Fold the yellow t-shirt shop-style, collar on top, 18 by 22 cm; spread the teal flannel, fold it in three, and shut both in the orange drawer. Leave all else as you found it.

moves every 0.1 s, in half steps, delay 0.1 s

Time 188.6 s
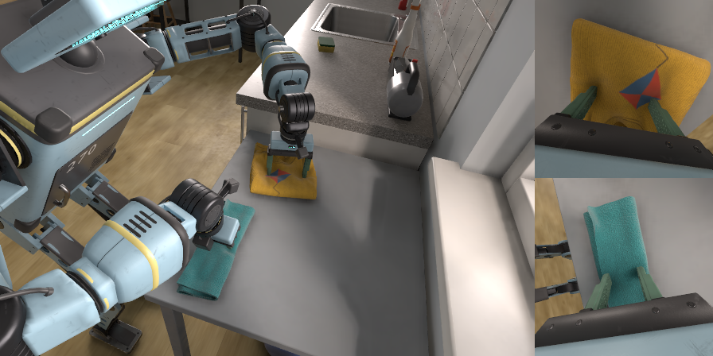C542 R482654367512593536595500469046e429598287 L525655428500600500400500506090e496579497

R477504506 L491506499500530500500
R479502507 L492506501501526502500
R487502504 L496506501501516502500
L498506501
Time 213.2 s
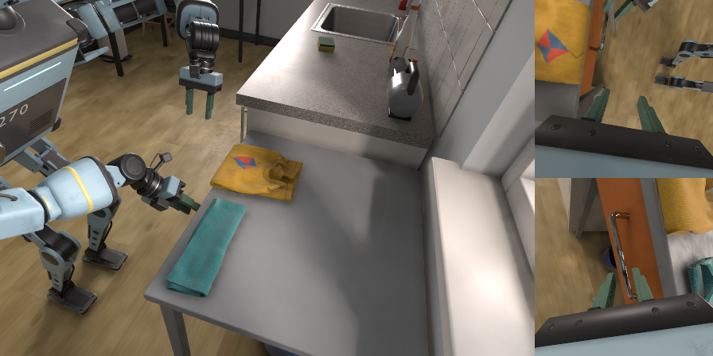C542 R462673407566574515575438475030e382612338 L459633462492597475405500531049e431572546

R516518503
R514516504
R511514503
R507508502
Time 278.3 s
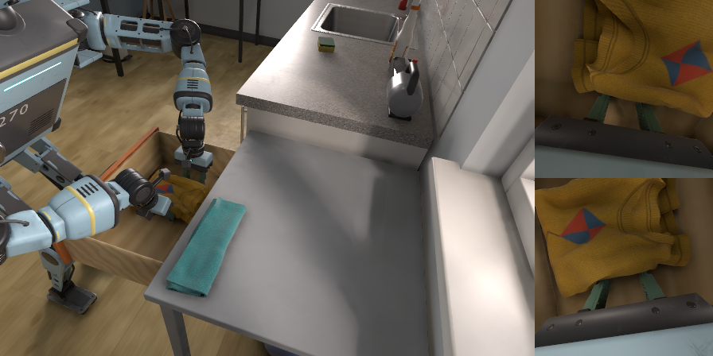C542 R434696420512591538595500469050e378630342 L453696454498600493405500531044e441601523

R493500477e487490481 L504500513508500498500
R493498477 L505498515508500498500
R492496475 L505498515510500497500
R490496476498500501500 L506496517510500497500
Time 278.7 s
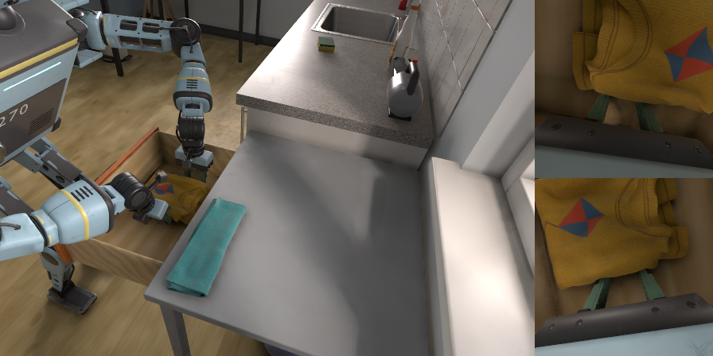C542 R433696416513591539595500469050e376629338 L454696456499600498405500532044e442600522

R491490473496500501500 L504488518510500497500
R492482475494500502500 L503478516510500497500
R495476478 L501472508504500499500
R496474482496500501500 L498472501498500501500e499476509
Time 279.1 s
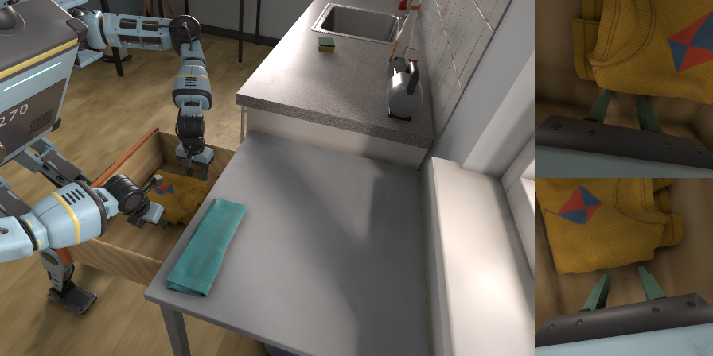C542 R431694411512592537595500469050e373627335 L454694460501600504405500532044e442597522

R495472485 L497468499494500502500
R496470489496500501500 L497466499494500502503
R498468488 L497466497494500502500
R499466492496500501500 L497468497492498502500
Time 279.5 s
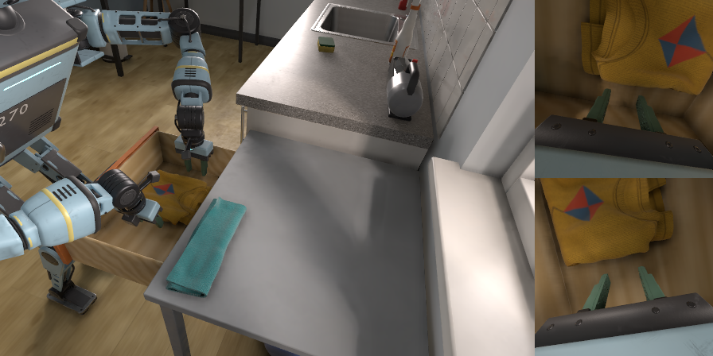C542 R430687406511593534595500469050e372623332 L454686460501600502405500532047e441593525

R499466492 L496468495492498502500
R501466491496498501500 L496468493492498502500
R499468492496496501500 L495468491492498502500
R502468493496496501500 L495470491490496503500
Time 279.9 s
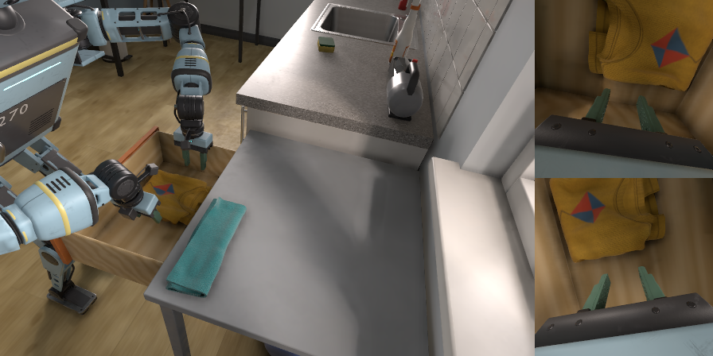C542 R430680405511594532595499469050e372619331 L453679459500600497405501530047e440590529

R502470493497496503500 L497470490490496503500
R502470493 L494472489492496502500
R502470493498498501500 L494472487492498502500
R500472494496496501500 L496474487492498502503
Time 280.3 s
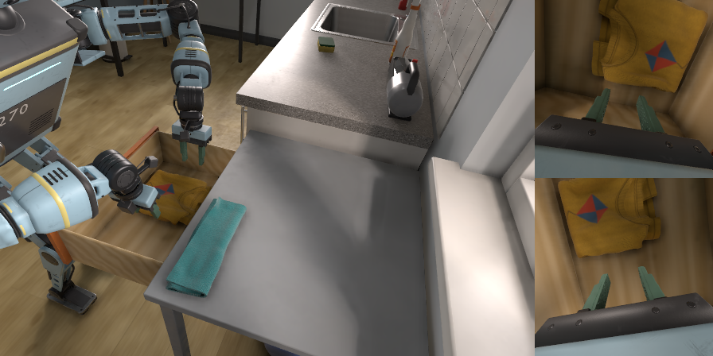C542 R430673403509595530596500472050e373615330 L452673457498600491404501528047e439588532

R501472497496496501500 L496476489494496502500
R503474497 L496478487494496502500
R503478497498498501500e506480500 L494478487494498502500
R503480497496498501500 L494482489494498502500
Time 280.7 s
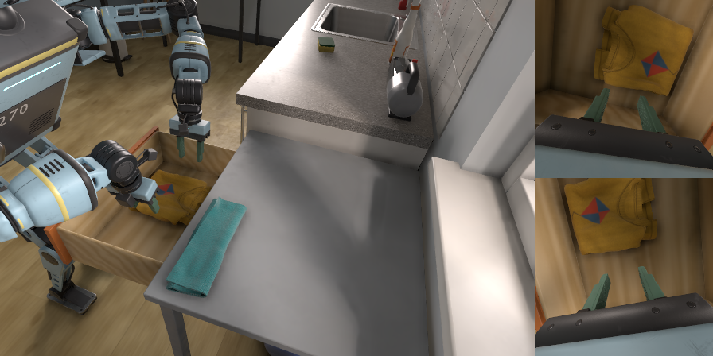C542 R431667402508596528597500474050e374612330 L451667455497599486403500525050e439587534

R502488499498498501500 L498490494
hold
L500500500
hold
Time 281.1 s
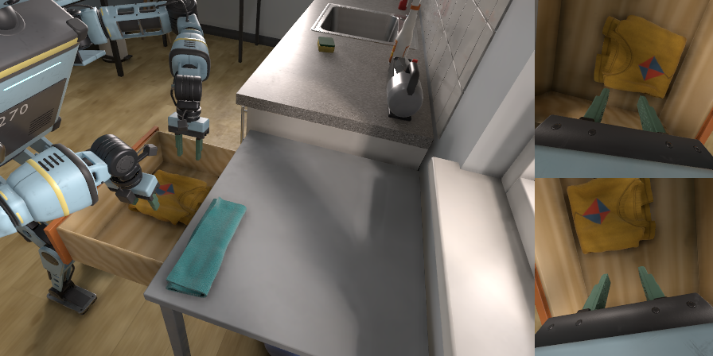C542 R431665402507596527597500475050e375610330 L451665453496598483403500525050e439586534

R499496498 L500498500
R501484491498494501500 L502486493498494501500e501488497
R501470485496486499500 L502472487496486501500e498482494
R503462478496482499500 L503464482496482501500e497480499
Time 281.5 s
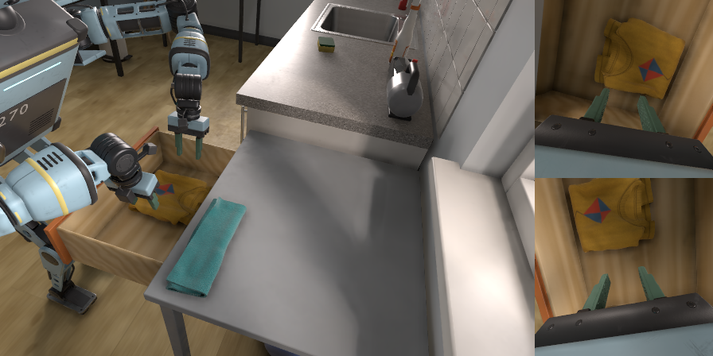C542 R431663401506596526597500477050e375609330 L451664453496598483403500523050e439585534

R503458476496482501500 L502462480496482499500e498480494
R505458475496482501500 L503462478496482499500
R506456475496480499500 L505460475494480500500
R506460473496478501500 L506464475494480502500
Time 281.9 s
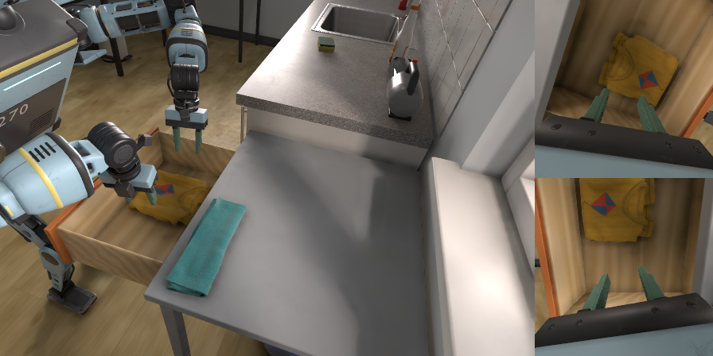C542 R432654395503597524600499492050e375604329 L451655448499598478400501508050e438581533

R506462473494478502500 L508464474494478500500
R509468470494478500500 L508466472496478499500
R509472470494476500500 L507470470496478499500
R511480469494476500500 L508476468494476500500
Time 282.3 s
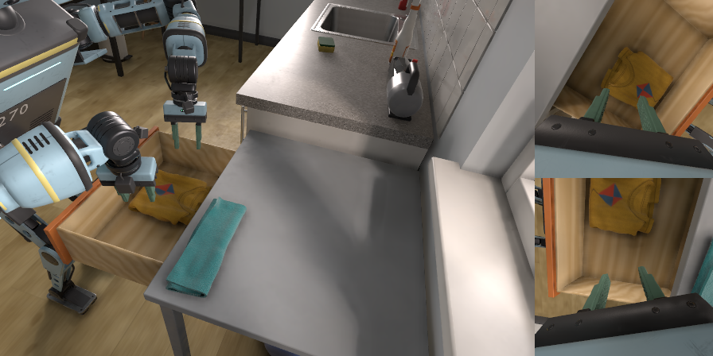C542 R433646389499598520600499509050e375599329 L453647442503597475400501492050e438577531

R515482468496476499500 L510480467494474500500
R516484465495474497500 L512484467496474499500
R516486465495474497500 L513484464495474497500
R518486465495474497500 L515486462495474497500e501484464
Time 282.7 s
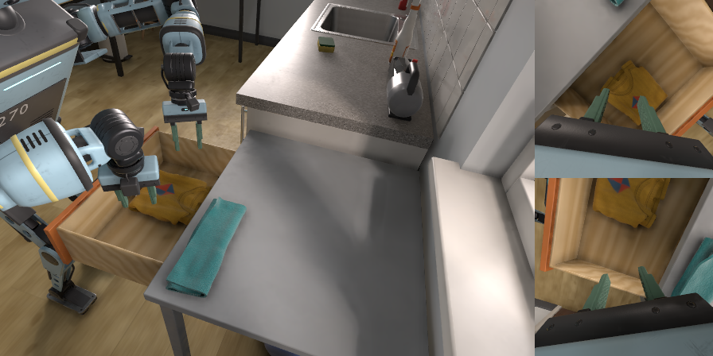C542 R437642382497599516596499527050e376597329 L455643435508596472404500473050e438575526

R520486464495474497500 L517486461497474497500e500484462
R521488462492474496500 L518488458497474497500e499482458
R524490463492474496500 L519488456495474497500e499486458
R524490463495474497500 L519488456495474497500
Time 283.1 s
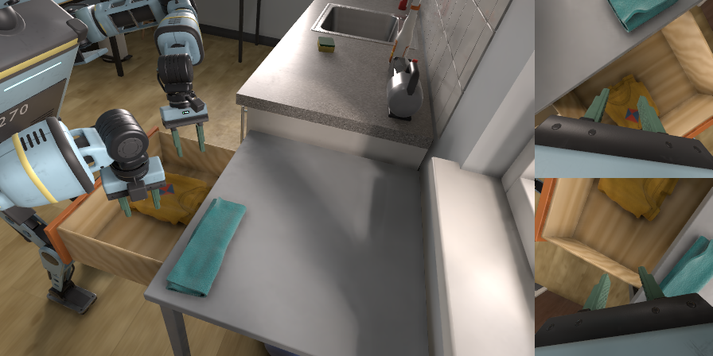C542 R441639374496599511589498546050e377595330 L459640426516595471411501455050e439572518

R526492462495474497500 L520490458497474497500
R526492464494474496500 L522492457497474497500
R526494464492474496500 L524494456495474497500
R527496466493474498500 L524494456495474497500
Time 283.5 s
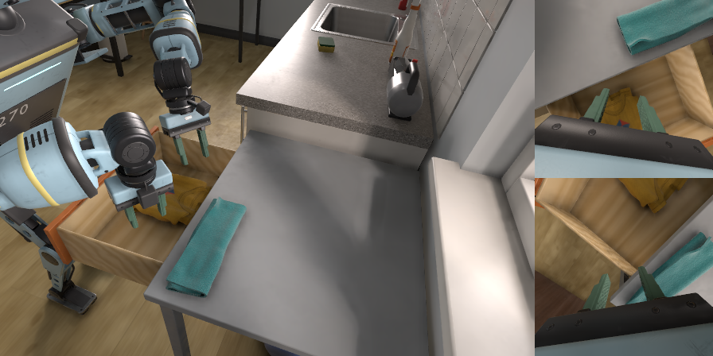C542 R447638367497600506578498562050e378593331 L463638417523593472421501438050e438570508

R527498468495474497500 L522496457497474497500
R528500470495474497500 L522498459497474497500
R528502470496474495500 L525500460497474497500
R529506472496476495500 L526504462497476497500
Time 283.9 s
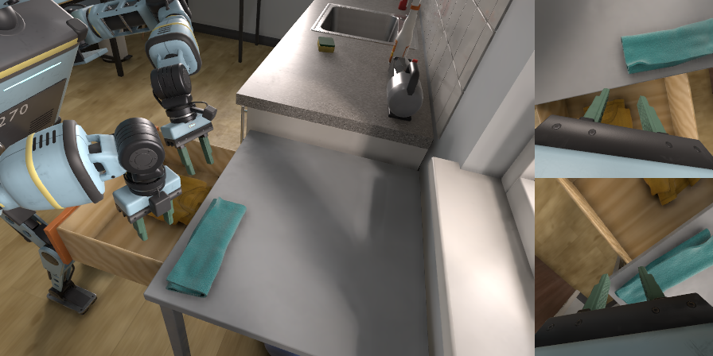C542 R452637360497600502567500575050e381592334 L468638409529592475433500426050e437570497

R531508471496478495500 L524506465497476497500
R529512474497478497500 L524508465499476496500
R529514474497476497500 L526512464499478496500
R529516474499478496500 L526516464499480498500
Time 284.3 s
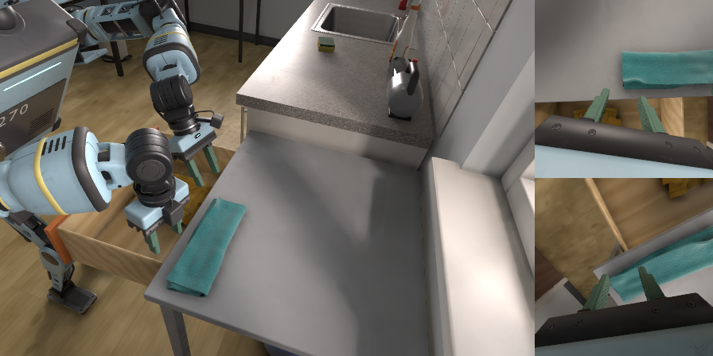C542 R459639354500600500551500586050e383592337 L474639400536591480450500414050e435573486

R528518476499480496500 L527516468499480498500
R527518479497480497500 L525516469499480496500
R527518481497482497500 L524516471499480496500
R525516481499482496500 L522516472499482496500
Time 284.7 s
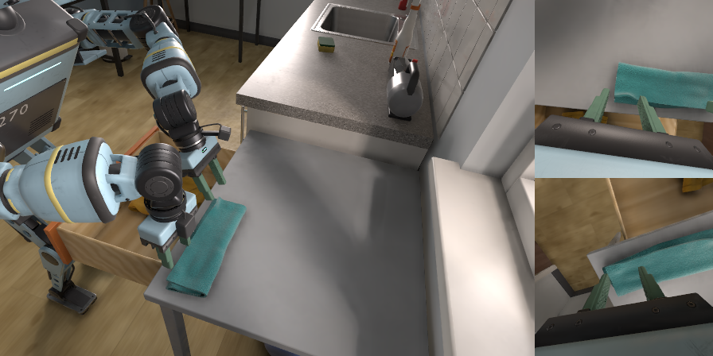C542 R465643349503600499537500593050e387594341 L479643393540591485463500407050e432578474

R524516484499484496500 L521514474499484498500
R516508491 L511510484
R505502496
L503498501499500498500
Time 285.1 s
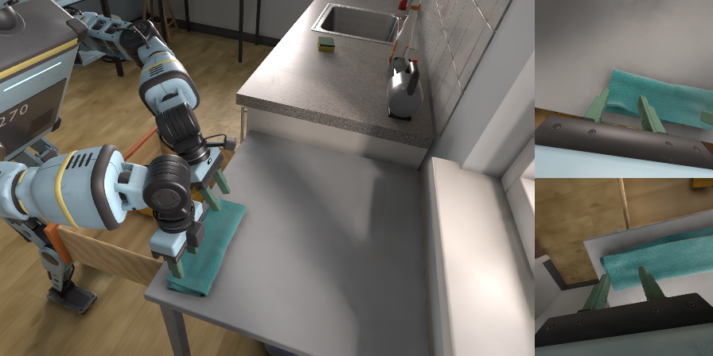C542 R469646346505600499528500596050e390595345 L483645389541590488472500404050e427585465

hold
L500500500
R502504499 L501504497
R504508501 L505506496
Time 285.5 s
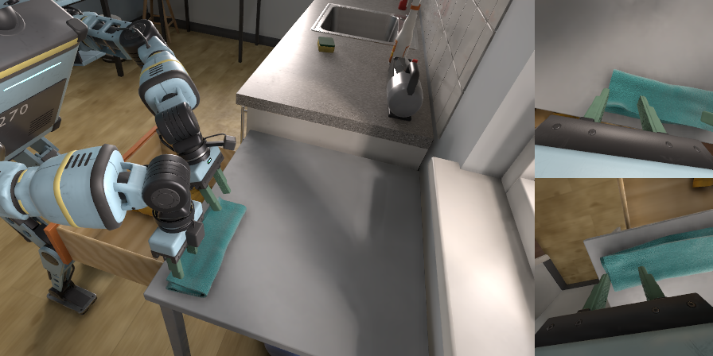C542 R469646346505600499529500596050e389595344 L483645389542590488472500404050e427585465

L503506497
Le504516505
hold
Le506522506
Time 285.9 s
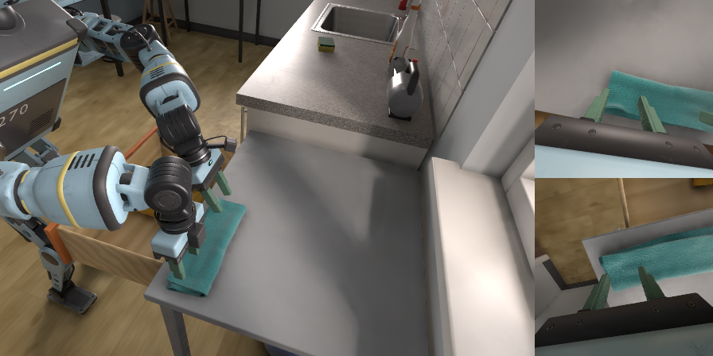C542 R470647346505600499529500596050e390595345 L483646388542590488472500404050e427587464

Le506526506
R502504499 L504506499
R504508501 L507508496
R504512501 L506512494
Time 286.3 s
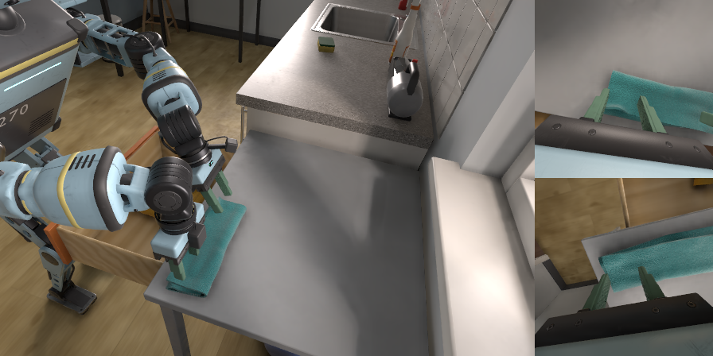C542 R470647346505600499529500596050e390595345 L484647388542590488472500404050e428591465

R504514499 L505514496
R504514499 L503514497
R504514501 L503514497
R502514499499498498500 L503514497
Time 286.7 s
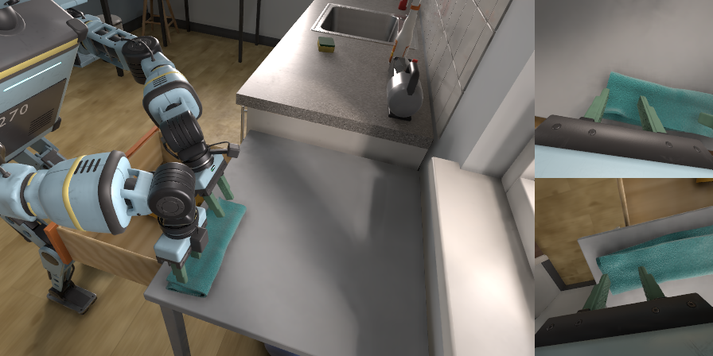C542 R471650346505600499529500596050e391597347 L485649387542590488472500404050e427593463

R502514499 L501514497
R501514497 L502514499
R501514502 L500514500
R500512500500500500497 L500512500
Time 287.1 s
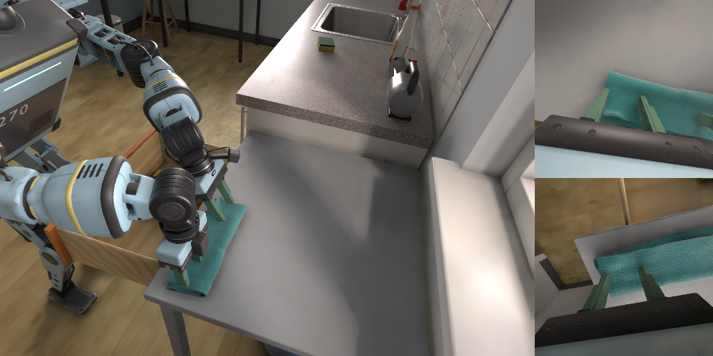C542 R471653346506600499528500596050e391598347 L485652387542590488472500404050e426595461

R500510500500500500508 L500510500500500500497
R500508500 L500508500500500500509
hold
hold
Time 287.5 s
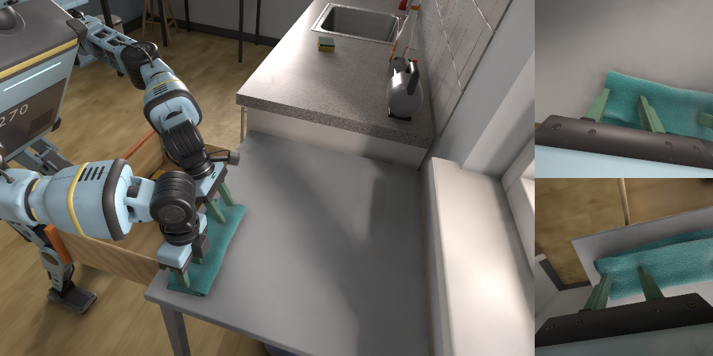C542 R471654346506600499528500596048e391599347 L485654387542590488472500404049e426596461

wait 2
R501502502501500502495 L499502496500500500493
R501502504
R501504504 L499502496e497512497
Le499516498
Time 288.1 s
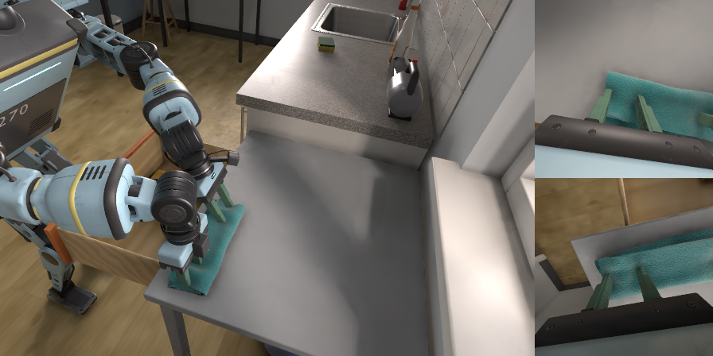C542 R471654346505600499528500596043e391599348 L485654386543590488472500404042e426597461

hold
R501502502500500500495 L499504498500500500496
R501502504 L499502496
R503504503500500500494 L501502496500500500494
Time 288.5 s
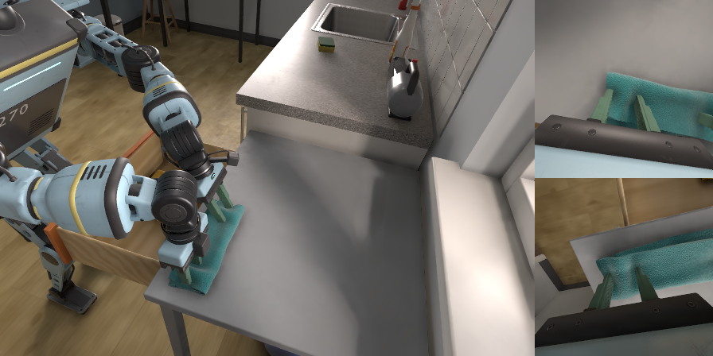C542 R471654347505600499528500596038e391599348 L485654386543590488472500404038e425598461

R502504508
R502504506500500500495 L499504498501500502495
R502504506
R502504506500500500495 L500504500500500500495
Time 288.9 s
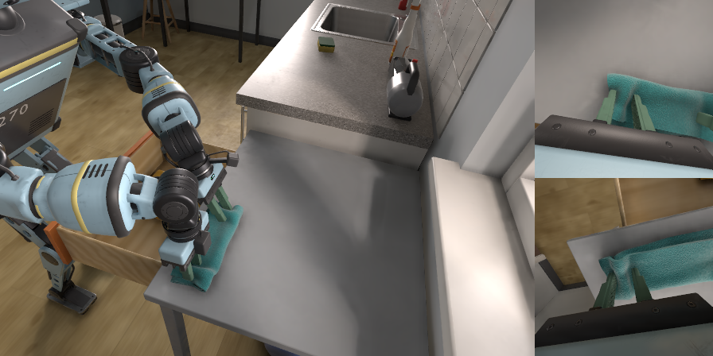C542 R472655348505600498528500596028e392599348 L485654385542590488472500404028e424599460

R502502508
R502502508500500500495 L503502501500500500494
R502504508
R502504506 Le500510500
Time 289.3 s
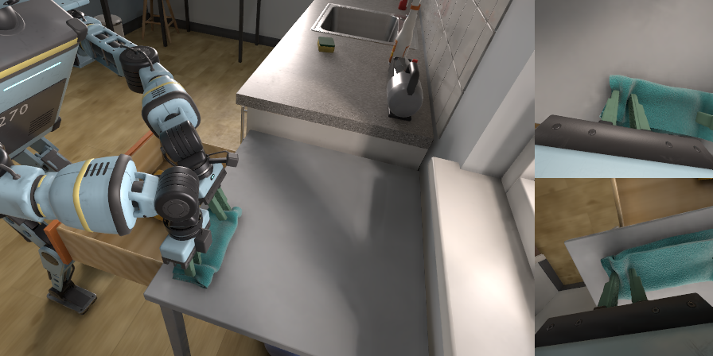C542 R472654349505600498528500596019e392599349 L485654385542590487472500404018e425599460

L501504502
Le502514499
R503502501500500500494 L503504501500500500495
R503504503 L502504499
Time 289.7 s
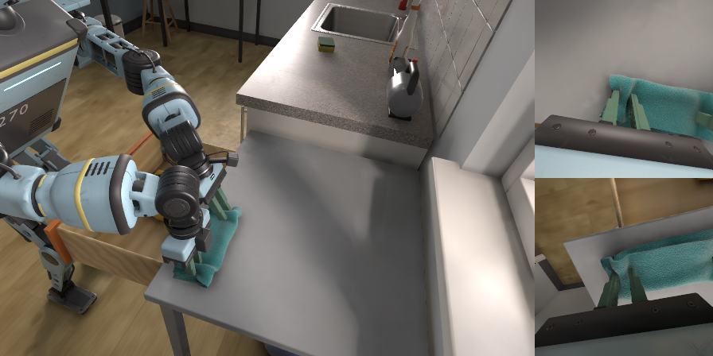C542 R472655349505600498528500596015e392599349 L485654385542590487472500404014e425600460

R501504504
L500504500
hold
hold
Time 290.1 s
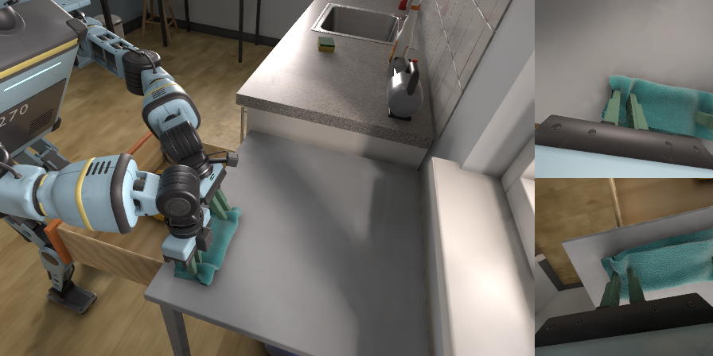C542 R472655350506600498528500596014e392599349 L485654385543590487471500404014e425601460

R501502502501500502493 L502504499501498502493
hold
R500504500500500500500 L500504500
L501504502500500500500
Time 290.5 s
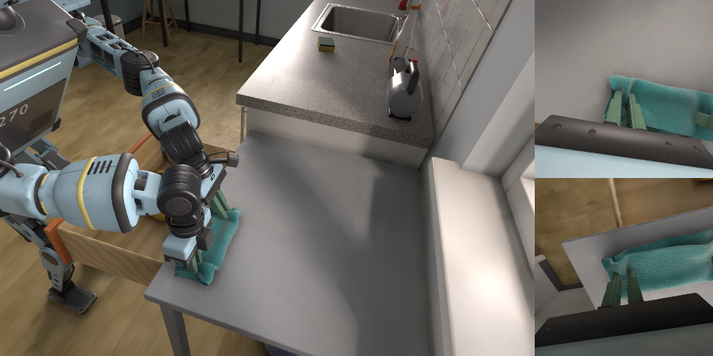C542 R472654350505600498528500596011e393599350 L485654385542590488472500404010e424601459

hold
hold
L500504500500500500495
hold
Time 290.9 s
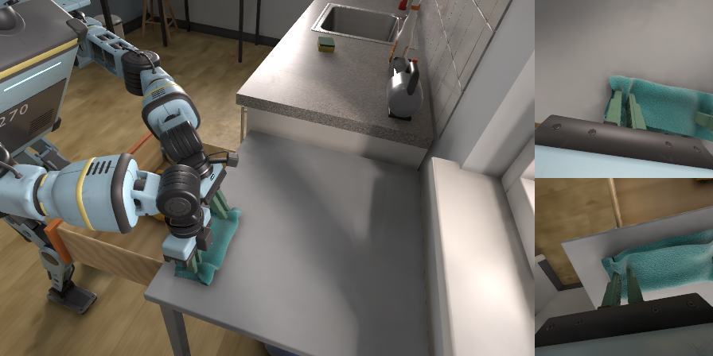C542 R472655350505600498528500596011e392599349 L485654385542590487472500404010e424601460

L503504501501500502495
L503504501501500502495
hold
hold
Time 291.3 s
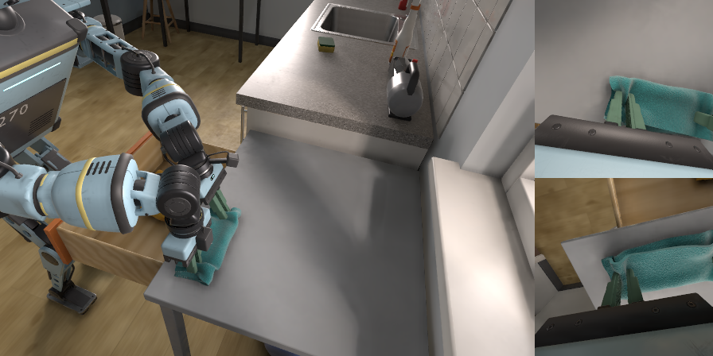C542 R472655350505600498528500596011e392599349 L485654385542590487472500404009e424601459

R500498500 L501500504
R500492500 L502496506
R501488502 L503490510
R499486503 L503486510
R499486503 L501486508
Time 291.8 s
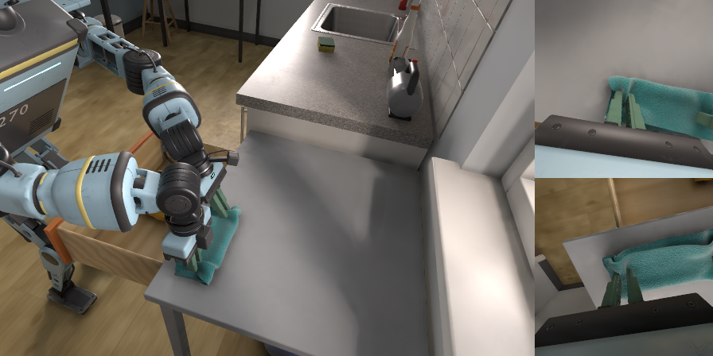C542 R472653350505600498528500596011e392598349 L485653386542590487472500404009e425600461

R496484501 L501484508e508500512
R497484503500502500500 L501484508
R496482501 L501484508500502500500
R496482501498504501500 L501482508
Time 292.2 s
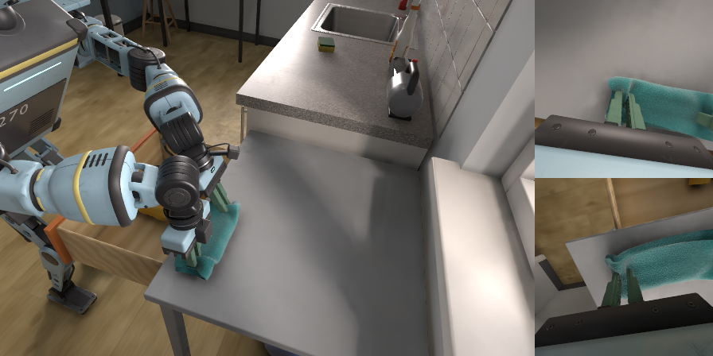C542 R472650352505600499528500596011e392597349 L485649387542590487472500404009e427600463

R494482502 L501482508502502499500
R494486502 L501484508502502499500
R494486502500502500500 L500486506
R494488502 L500488506500502500500
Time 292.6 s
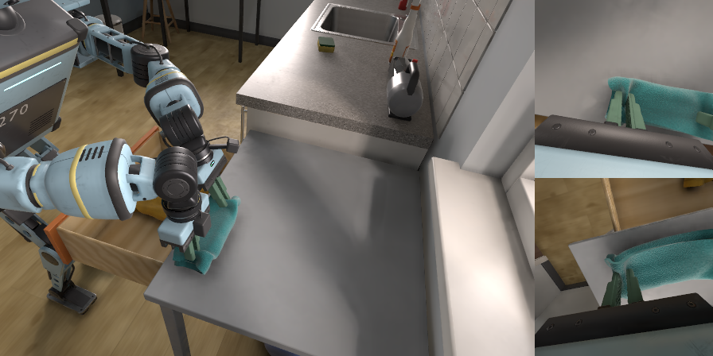C542 R471647353505600498530500595011e391595348 L484646388542590487470500405009e429598466

R494490502500502500500 L500488506
R496492499
hold
hold
